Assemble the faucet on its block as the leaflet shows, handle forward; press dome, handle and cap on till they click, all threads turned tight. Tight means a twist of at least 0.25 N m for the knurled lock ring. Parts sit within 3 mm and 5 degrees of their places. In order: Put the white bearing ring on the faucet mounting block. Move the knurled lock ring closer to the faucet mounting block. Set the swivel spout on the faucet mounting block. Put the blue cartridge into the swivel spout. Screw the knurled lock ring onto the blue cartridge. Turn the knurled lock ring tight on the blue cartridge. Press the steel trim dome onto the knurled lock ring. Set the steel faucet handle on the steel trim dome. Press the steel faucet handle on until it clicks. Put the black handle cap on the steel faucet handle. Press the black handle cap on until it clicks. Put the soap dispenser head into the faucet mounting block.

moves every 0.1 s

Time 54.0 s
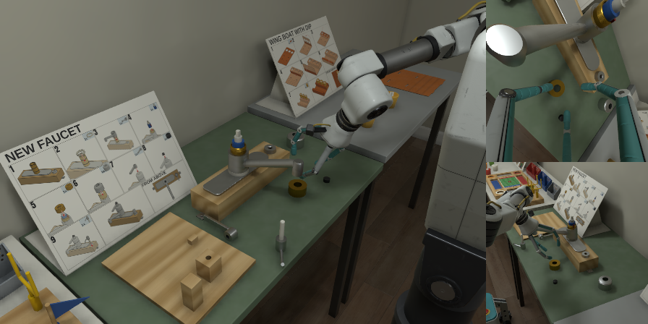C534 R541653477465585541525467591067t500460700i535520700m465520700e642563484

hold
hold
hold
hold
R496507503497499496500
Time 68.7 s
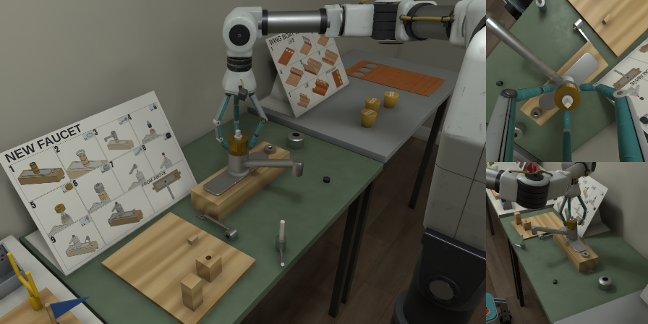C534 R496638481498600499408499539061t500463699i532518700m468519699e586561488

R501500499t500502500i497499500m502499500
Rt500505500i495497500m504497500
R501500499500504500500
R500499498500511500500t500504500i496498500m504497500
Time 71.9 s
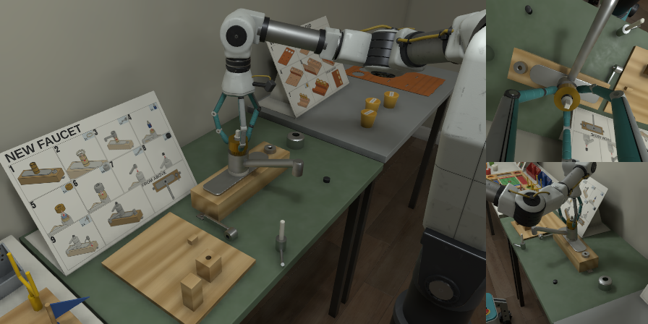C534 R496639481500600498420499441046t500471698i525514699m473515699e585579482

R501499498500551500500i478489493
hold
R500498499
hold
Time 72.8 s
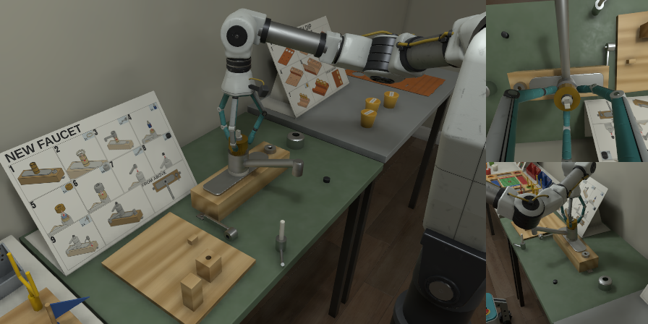C534 R496639481499600498405499470048t500470698i526515699m473515699e585582481

R500497499500457500500t500499500i501501500m499501500
R500498499500439500500t500499500i501500500m499501500
R500499498500431500500t500498500i502500500m498502500
R500499498500428500500t500496500i503501500m497502500
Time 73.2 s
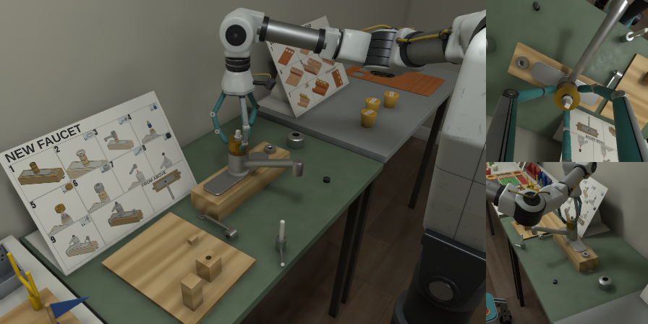C534 R496639481500600498433499426052t500468698i527516699m471516699e584579482

R500499498500427500500t500497500
R500499498500427500500i503502500
R500499498500427500500t500499501m499501500
R500499498501427500500t500498501
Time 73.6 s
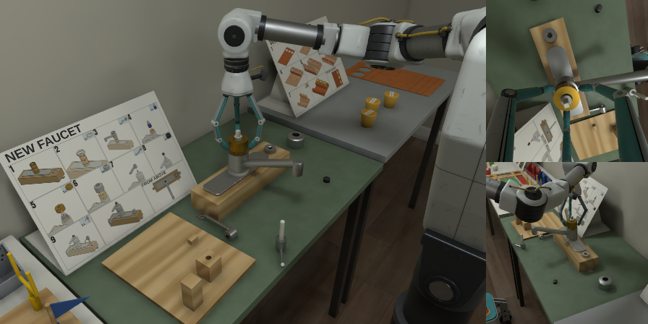C534 R496639481502600499516499401059t500464699i531518699m468518699e584575484

R500498499501427500500i501500500
R501498498500427500500
R501498499500426500500
R501499498500426500500
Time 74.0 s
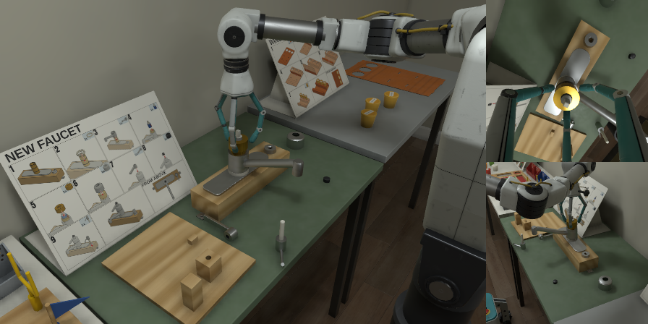C534 R496639481502600500576499435060t500463699i531518699m468518699e584571485

R500499498500426500500
R500499498500427500500
R500499498500427500500
R500498499500427500500
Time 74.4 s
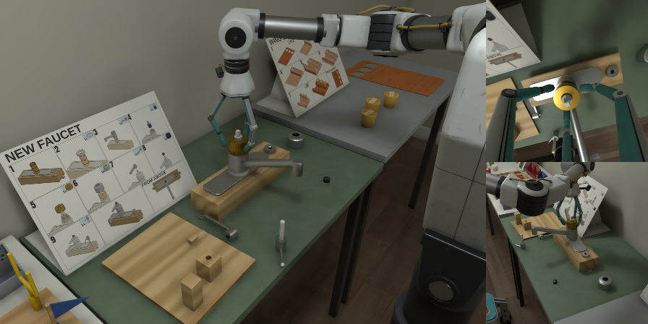C534 R496639481501600502600499509060t500463699i531518699m468518699e584568486

R501498499500427500500
R501498499500427500500
R501499498500427500500
R500498498500426500500
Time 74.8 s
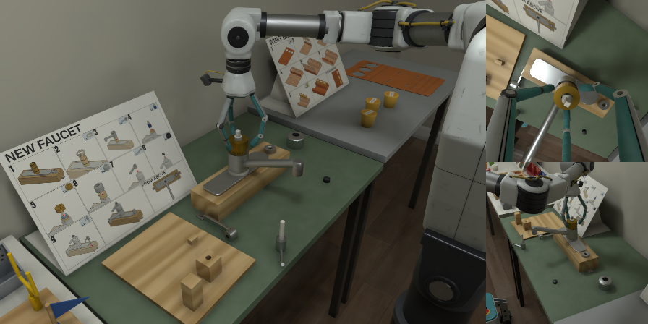C534 R496639481499600502555499583060t500463699i531518699m468518699e585566487

R500499498500426500500
R500499499500426500500
R500499499500427500500
R501498500500427500500
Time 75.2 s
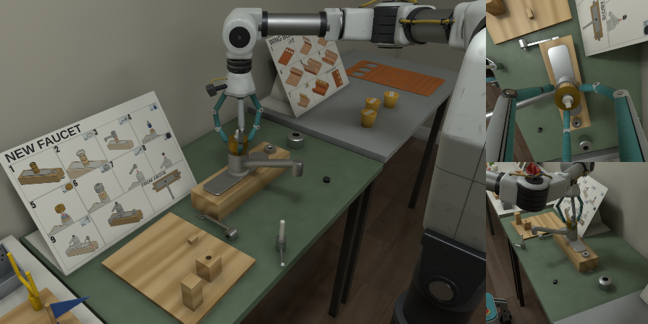C534 R496639481498600501478499598060t500463699i531518699m468518699e586564488

R501499499500427500500
R501499499500427500500
R500499499500430500500
R500498499500449500500
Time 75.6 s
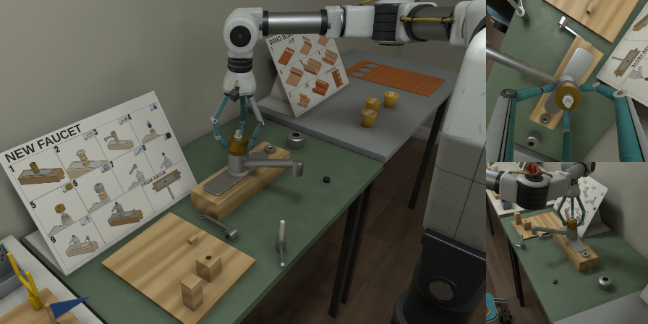C534 R496639481498600500421499562060t500463699i531518699m468518699e587562488

R500498498500470500500
hold
R500499498
hold
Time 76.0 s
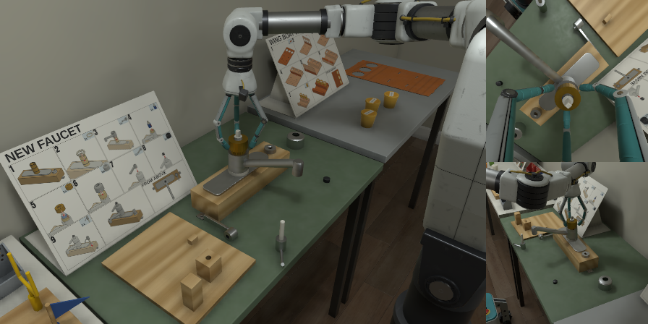C534 R496639481498600499408499539060t500463699i531518699m468518699e586561489

hold
Rt500502500i498499500m502499500
R500500499500501500500t500505500i496498500m504498500
R500500499500504500500i496498500m504498500
R500500499500511500500t500504500i496498500m504498500
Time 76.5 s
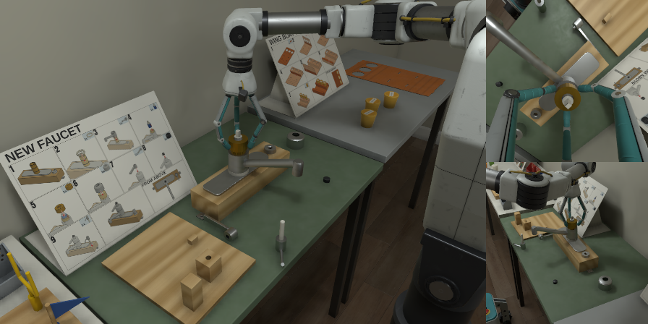C534 R496639481498600499409499541052t500468699i528516699m472516699e586561488

R500499498500529500500t500505499i493496499m507497499
R500499498500547500500t500516496i479488494m521488494
R500498498500562500500t500525492i467482488m531481488
R500498498500568500500t500523493i470484489m529481489
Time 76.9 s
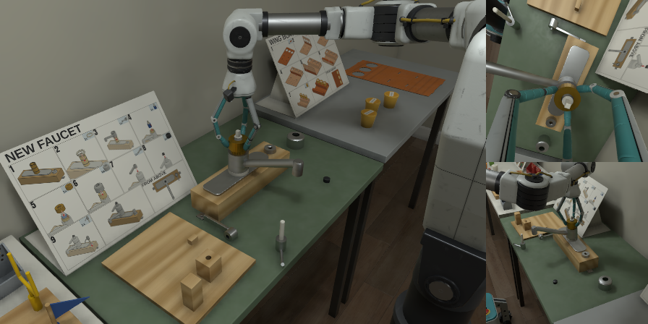C534 R496639481498600500439499579045t500472698i526514699m475516699e586562488

R501498498500571500500t500519495i474487491m524483492
R501498499500572500500t500516496i477489493m521485493
R501498499500573500500t500515497i478490494m519485494
R501498499500573500500t500514497i479491494m518486494
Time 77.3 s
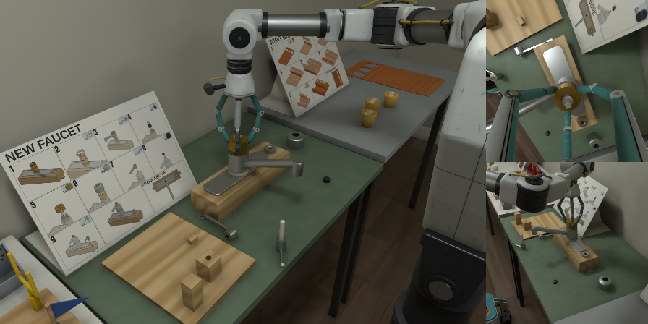C534 R496639481498600501513499599046t500471699i526514699m475516699e586564488

R501498499500573500500t500513497i480491494m517486494
R501498498500573500500t500513497i481492495m516488495
R501498498500573499500i482493495
R501498498500573499500t500513497e497510496
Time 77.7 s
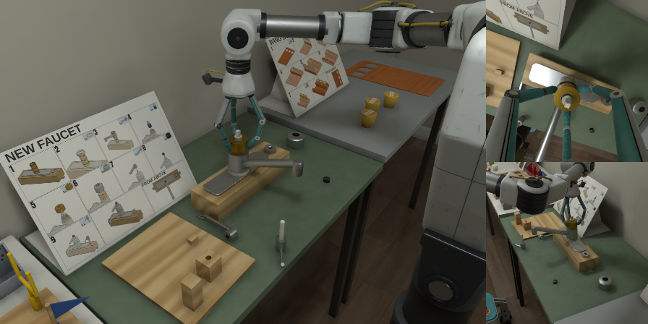C534 R496639481500600502580499561046t500470699i526514699m474515699e586566487

R501498498500572500500m515488495
R501498498500572500500
R501499498500572500500
R501498498500573500500
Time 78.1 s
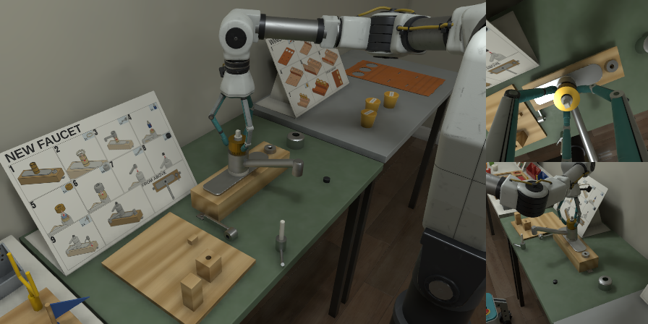C534 R496639481501600501599499487046t500470699i525514699m474515699e585569486

R500498498500573500500t500515497i481492495m518488495
R501498498500573500500
R500498498500573499500
R500499498500572500500t500514497i483493495m517489495
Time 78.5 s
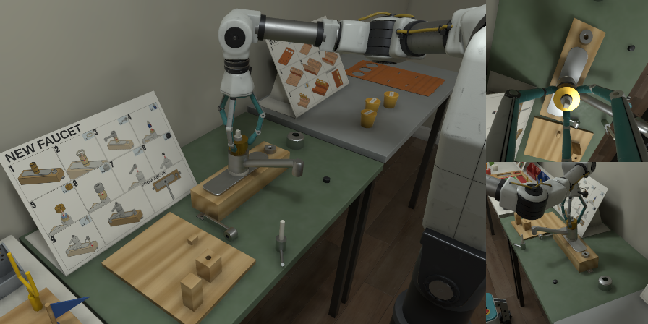C534 R496639481502600500560499420046t500470699i525514699m473514699e584572485

R500499498500572500500t500512497i485493496m516489495
R501498498500572500500i485494496m515490495
R500498499500573500500t500511497i486494496
R500498499500573500500t500512497
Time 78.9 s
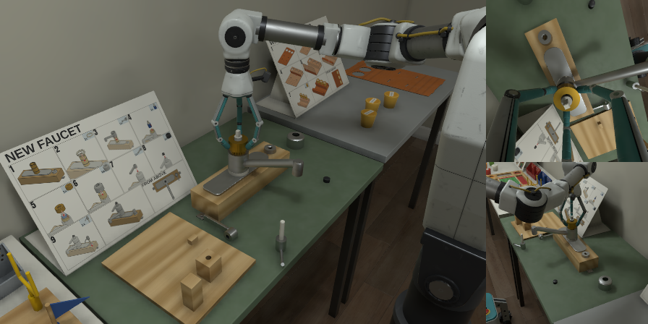C534 R496639481501600499486499401046t500470699i525515699m473515699e584575484

R500498499500573500500t500513497i485493496m517489495e501514494
R501498499500573500500t500515497i482491495m520487494
R501499498500573500500i481490494
R501499498500569500500
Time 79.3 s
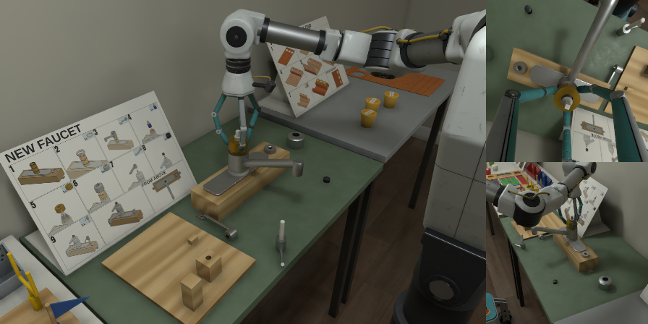C534 R496639481500600498420499441046t500471699i525515699m473515699e585579482

R500498498500550500500t500513497i483491495m518487495
R500498499500529500500t500512497i484492495m516488495
Rt500511498i485492496
Ri486493496m515489496
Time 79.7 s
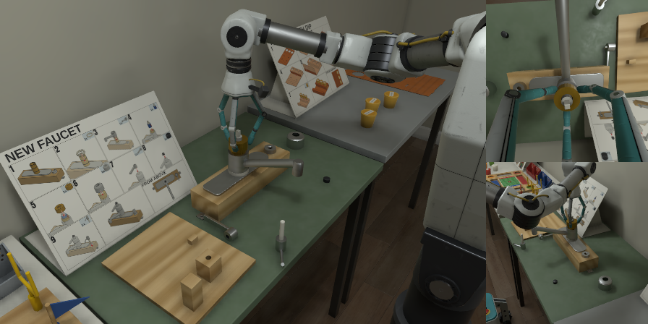C534 R496639481499600498404499471046t500471699i525515699m473515699e585581481

Rm516489495
Rt500511497m515490495
Rt500508498i490495497m511492497
Rt500503499i496498499m504497499
R501497499500497500500t500499500i501500500m499500500
R501497499500478500500t500499500i501501500m499500500
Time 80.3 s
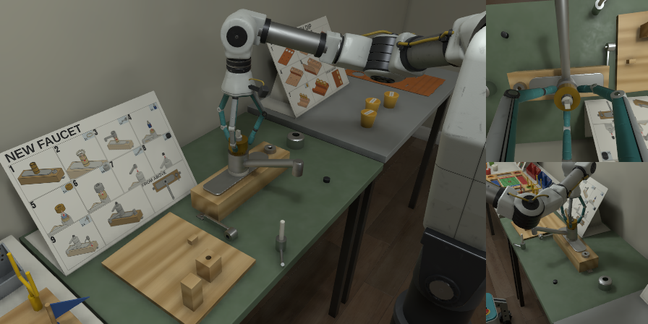C534 R496639481499600498405499470050t500469699i527516699m472516699e585581481

R500498498500456500500t500498500i501501500m498501500
R500498498500439500500t500498500i501501500m498501500
R500499498500431500500t500496500i504502500m497502500
R500499498500428500500t500496500
